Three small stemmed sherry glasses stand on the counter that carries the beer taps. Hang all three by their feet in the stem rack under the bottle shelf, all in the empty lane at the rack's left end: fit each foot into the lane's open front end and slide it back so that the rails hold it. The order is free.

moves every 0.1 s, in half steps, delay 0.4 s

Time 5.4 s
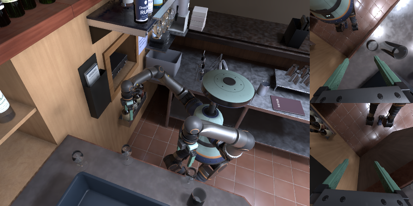C546 R468744459500600499542499409080e512700513 L541707365500600500541500409080e603682370

hold
R500496500 L500496500
R500484500e500484500 L500484500e500484500
R500466500e500466500 L500468500e500466500
R500452500e500456500 L500454500e498456501
R500450500e501456497 L500448500e496456508
R500454500e501456497 L500450500e497456509
R500456500e502458499 L500456500e500456507
R500460500e500460500 L500462500e501460497
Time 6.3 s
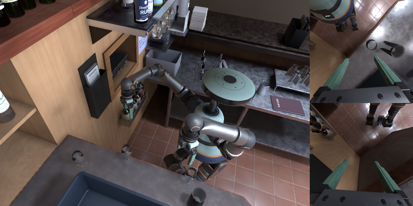C546 R468739459500600499542499409080e512697513 L541702365500600500541500409080e602678371

R500462500e498460501 L500462500e501462494
R500460500e500458500 L500460500e500458500
R500460500e500460500 L500460500e501460497
R500470500e498462504 L500470500e506462491
R500486500e498474504 L500486500e506474491
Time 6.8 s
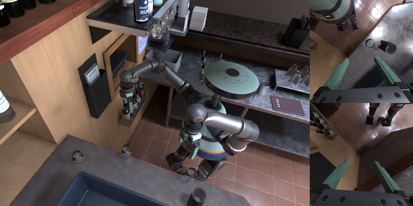C546 R468726459500600499542499409080e512683512 L541688365500600500541500409080e602665372

R500498500 L500496500
hold
hold
L500500500
R502498499
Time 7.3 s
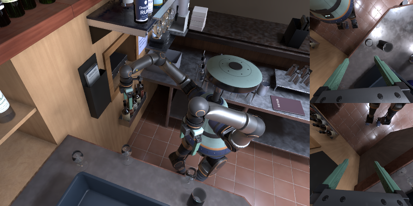C546 R468719458500600499542500409080e512675513 L541682365500600500541500409080e603657370

R513498484495508496500
R530500462486516490500
R550500439477526482500
R565498418470536474500
R576498403467544470500e500500507
R580496398466546465500e501500509
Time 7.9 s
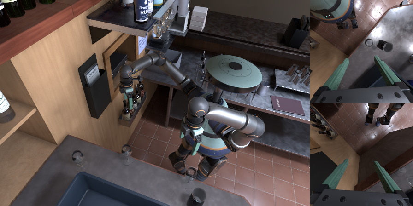C546 R470719456502600496538496408080e512675513 L541682365500600500541500409080e603657370

R582494397467544462500e498504508
R582494397467542460500e496508508
R583492396469540456500e493508505
R583490399471538454500e492508498
R581490400472536453500e491510494
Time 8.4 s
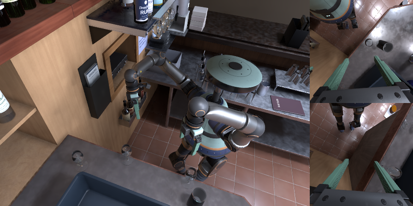C546 R489719432520592465499464407080e511676514 L541682365500600500541500409080e603657370

R579492404474534452500e488514486
R582490401477534450500e488512476
R583490406482534449500e490508468
R586494414486534451500e498500458
R591498417490534451500e505492448
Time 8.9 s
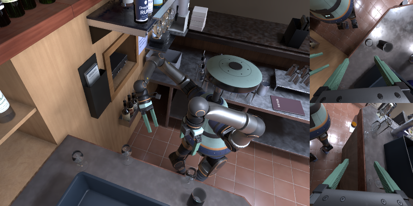C546 R508717408534569436455452424080e510677513 L541682365500600500541500409080e603657370

R589500421496534452500e509490440
R582500429498530455500
R568500443498524465500
R548502460499516474500
R527502479499510484500
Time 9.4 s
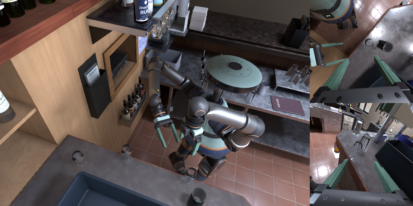C546 R534715381535540415414477454080e510677500 L541682365500600500541500409080e603657370

R510500493
R502498499
hold
R499502498500498500494
R504514488
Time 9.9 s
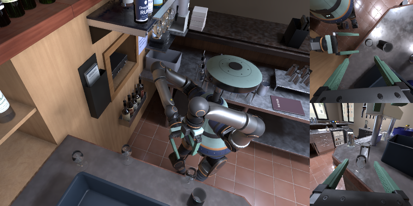C546 R547715370530531410405500469080e511677490 L541682365500600500541500409080e603657370

R506530474
R511544460
R513552449
R517550444
R519546440
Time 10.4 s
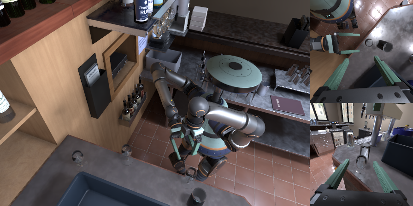C546 R548717368530530410405501468074e510680486 L541682365500600500541500409080e603657370

R517536444
R514528454
R509516472
hold
hold
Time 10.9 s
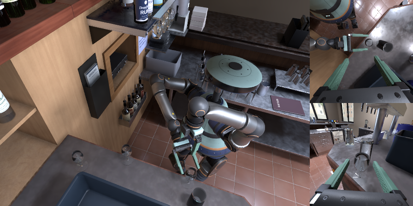C546 R551728355530531410405501468074e510688473 L541682365500600500541500409080e603657370

hold
hold
R500500500498500501496
hold
R500500500500500500496
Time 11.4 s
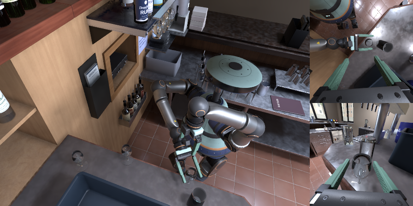C546 R553732348530530410405501469074e512692466 L541682365500600500541500409080e603657370

R500500500500500500496
hold
R500500500500500500496
hold
R500500500500500500496
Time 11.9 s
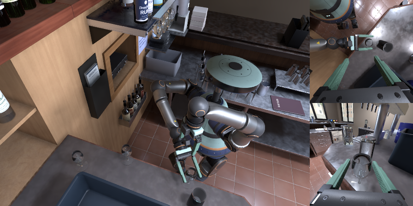C546 R553732348530530409405500469066e512692466 L541682365500600500541500409080e603657370

hold
R500500500500500500496
hold
R500500500500500500496
hold
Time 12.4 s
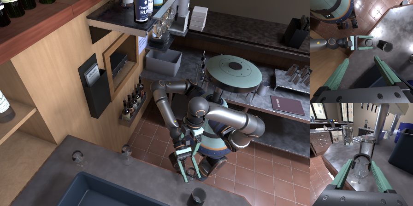C546 R553732348530530409405500469058e512692466 L541682365500600500541500409080e603657370

R500500500500500500496
hold
R500500500500500500496
R500492500
R500472500
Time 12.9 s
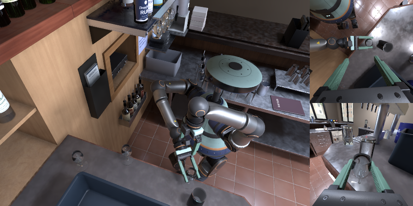C546 R553732348530530409405500469052e512692466 L541682365500600500541500409080e603657370

R495448506498504497500
R481428525488514486500
R467422547477522474500
R452424567466528465500
R444430578458530461500e419618573
R443434583454528461500e434640566
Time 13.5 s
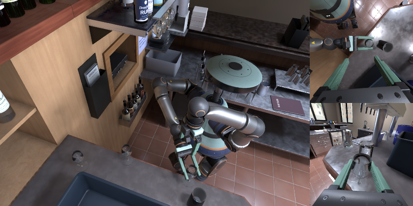C546 R552724349528528408404501471052e513688468 L541682365500600500541500409080e603657370

R440434585451528461500e455634558
R438432587449528462500e475624544
R438432589449528462500e490612534
R438434589451528464500e503598518
R440432588449528465500e508580504
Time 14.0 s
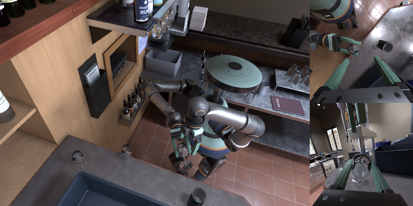C546 R539706369506488401404527491052e497708486 L541682365500600500541500409080e603657370

R441430590446528464500e512566489
R443430590446526467500e516554477
R443430590443526471500e516544470
R445430592440524473500e515532465
R446432594441522475500e514520464
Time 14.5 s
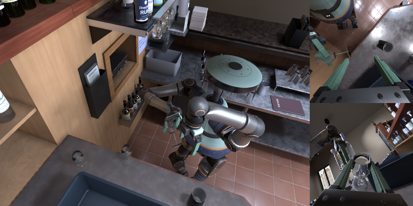C546 R520686396467446422419558495052e495738494 L541682365500600500541500409080e603657370

R455434597444518478500e510508466
R464438603445512480500e508502470
R472446607446508479500e507496471
R477450614448504478500e505490472
R485456612449502479500e506482467
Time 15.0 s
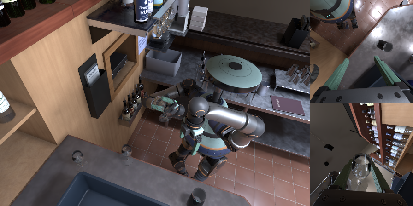C546 R507670419441429461431569478052e498745489 L541682365500600500541500409080e603657370

R491460613447502480500e505476462
R493462617443500481500e512476450
R499466618441500485500e526482433
R501468621438502487500e534478423
R502472618437506490500e525458438
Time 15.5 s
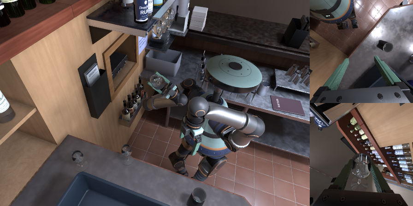C546 R501655452425434503443562446052e500741479 L541682365500600500541500409080e603657370

R505474616437508493500e513432462
R509476611439508496500e502424482
R508482596447508500500
R507486570460506501500
R505490545472504502500
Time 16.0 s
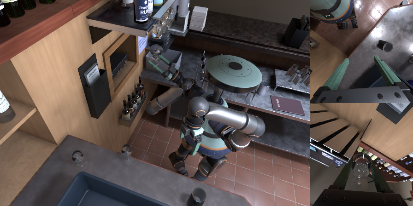C546 R501647485419455538447528420052e505731464 L541682365500600500541500409080e603657370

R504496519
R502498506498502501500
hold
hold
R490506502
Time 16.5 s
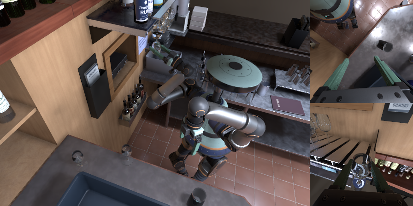C546 R502644501421470554444500417052e506719462 L541682365500600500541500409080e603657370

R479510505500498500500
R470508509501494502500
R466506511501492502500
R466502511500492500500
R464500511500492500500
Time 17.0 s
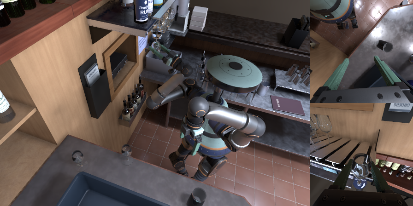C546 R501645502422469554443500418052e506720463 L541682365500600500541500409080e603657370

R460500513500492500500
R456502514500492500500
R444500517500488500500
R430500522500484500500
R421500526500482500500
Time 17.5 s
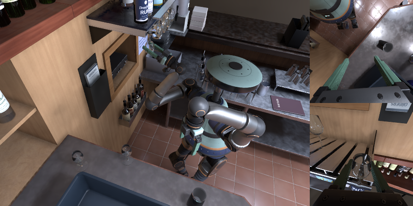C546 R492646505418469548449500414052e504725466 L541682365500600500541500409080e603657370

R418500525500482500500
R418500525500482500500
R418502525500482500500
R419502527500482500500
R419500527500482500500
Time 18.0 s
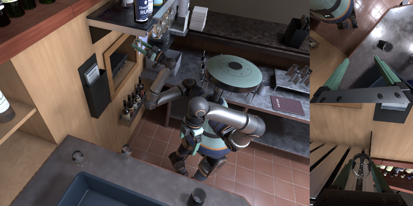C546 R474646511412469537461500408052e501729470 L541682365500600500541500409080e603657370

R428500523500484500500
R440500519500488500500
R459502514501492502500
R477504509501494502500
R488508504
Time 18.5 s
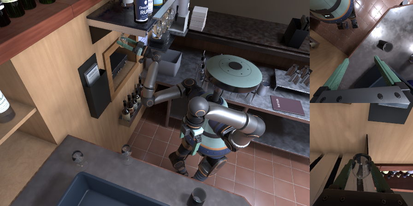C546 R452647518407469522477500403052e498731478 L541682365500600500541500409080e603657370

R493510500
R496508501
hold
hold
hold
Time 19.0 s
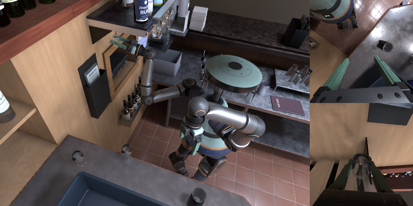C546 R443648521406469516483500401052e497732482 L541682365500600500541500409080e603657370

R502500499500500500522
hold
hold
hold
hold
hold
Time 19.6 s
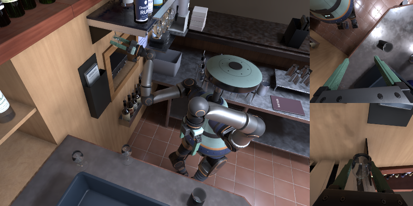C546 R443649521406468516483500401061e497733482 L541682365500600500541500409080e603657370

R509508499
R527520496
R550534492
R573548486
R572550467514498500500
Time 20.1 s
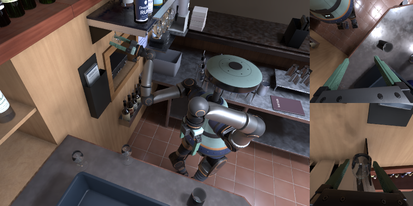C546 R444649521406469516483500401074e497734482 L541682365500600500541500409080e603657370

R550540439541494503500
R523528421559494505500
R507520412567494509500
R501514410568494514500
R498510409569496518500
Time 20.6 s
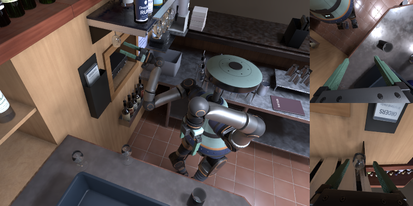C546 R458659515406467513484508402074e500742480 L541682365500600500541500409080e603657370

R498512409565498520500
R499516408562500523500e515542550
R503520406563500524500e514534551
R505524402564500526500e511524558
R509530401564500526500e509512559
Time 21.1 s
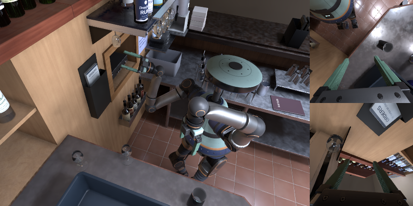C546 R460664491411457485483562424074e503759491 L541682365500600500541500409080e603657370

R515536399565502523500
R519544397564502522500
R523552396565500520500
R525558400566498518500
R529558405566498518500e479462522
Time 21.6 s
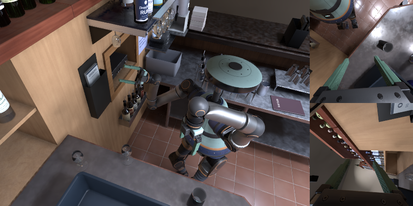C546 R462671462421456457463590476074e507767508 L541682365500600500541500409080e603657370

R528558407566498518500e476458507
R529560409567496519500e475452495
R531562411568496521500
R530560416565494520500
R531560415565490520500
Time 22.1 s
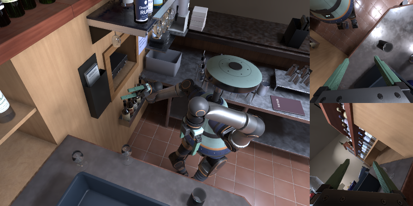C546 R468685438427474437449582525074e504761515 L541682365500600500541500409080e603657370

R529560419563488520500
R530560421561486521500
R529556426558486521500e490458446
R525548438551486518500
R519536453538488513500
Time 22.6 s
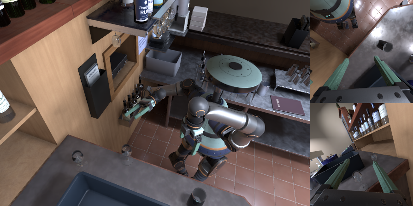C546 R475701414433504426434542562074e497747511 L541682365500600500541500409080e603657370

R511522473523492508500
R505510489
R502502499
hold
hold
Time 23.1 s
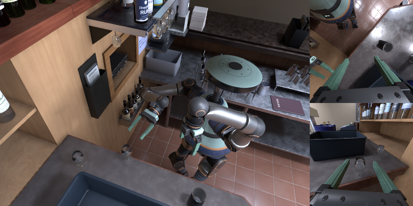C546 R481714398439528426423502564074e494736498 L541682365500600500541500409080e603657370

R492514491
R485528481
R479540473
R475546471
R473546468
R469542463
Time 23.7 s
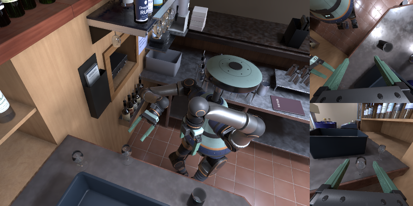C546 R481715397439529426423500563074e494736497 L541682365500600500541500409080e603657370

R467538460
R467532460
R472526463
R478518472
R487508485
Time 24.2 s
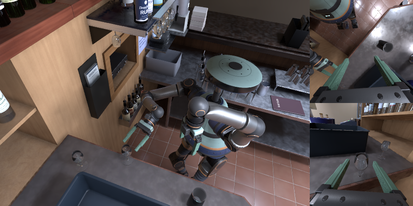C546 R473728387439529426423500564074e496742494 L541682365500600500541500409080e603657370

hold
R500500500
hold
R500500500500500500496
hold
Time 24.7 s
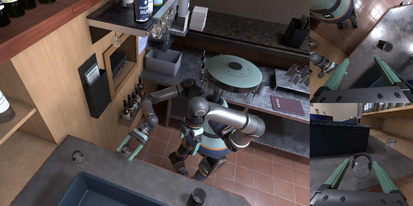C546 R467733380439529426423500563074e497743490 L541682365500600500541500409080e603657370

R500500500500500500496
R500500500500500500496
hold
R500500500500500500496
hold
R500500500500500500496
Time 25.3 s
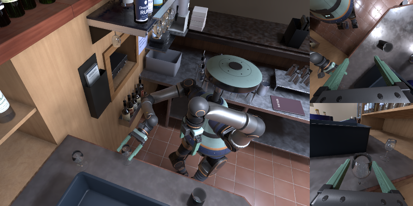C546 R467733380439529426423500563069e497743490 L541682365500600500541500409080e603657370

hold
R500500500500500500496
hold
R500500500500500500496
hold
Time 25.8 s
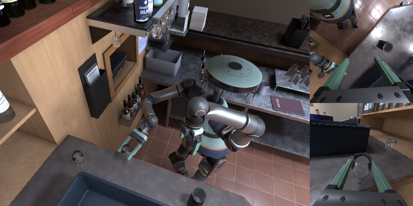C546 R467733380439529426423500563058e497743490 L541682365500600500541500409080e603657370

R500500500500500500496
R500496500
R500478500500500500496
R501456502497500499500
R504432517485506496500
R507418531470514492500e499504503
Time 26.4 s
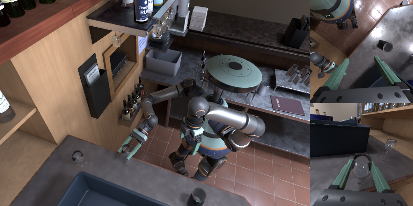C546 R467733380439529426423500563052e497743490 L541682365500600500541500409080e603657370

R509414548455518488500e505524507
R510422556444520486500
R511424565436520486500
R512428567436518486500
R514428566436516486500
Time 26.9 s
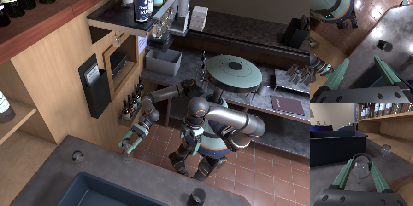C546 R468720383436522426426510567052e496741490 L541682365500600500541500409080e603657370

R514428566438514487500
R516428569436512488500
R516428572434510490500
R518426575435508491500
R519426577435506491500
